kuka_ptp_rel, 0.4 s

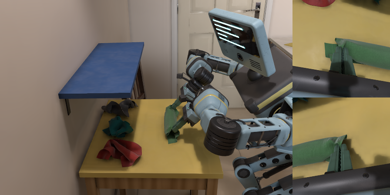R joints 139 34 -86 130 -121 96 -85, 531 -101 53, 67 1 -74, 0 -100 -1, 2. L joints 144 33 -92 130 61 -92 97, 530 101 52, 67 1 -74, 0 -100 0, 3. Torso joints 175. Base. Camera 561 1156 715, 8 -90 -44, -100 -6 -5

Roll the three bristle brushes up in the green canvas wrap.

R: PTP_REL {A1 -1.12, A2 -0.19, A3 -1.03, A4 3.22, A5 -1.86, A6 1.28, A7 3.17}
R: GRIP(3.0)
L: PTP_REL {A1 -1.20, A2 -0.32, A3 -0.81, A4 3.21, A5 -1.92, A6 -1.53, A7 3.28}
L: GRIP(3.3)
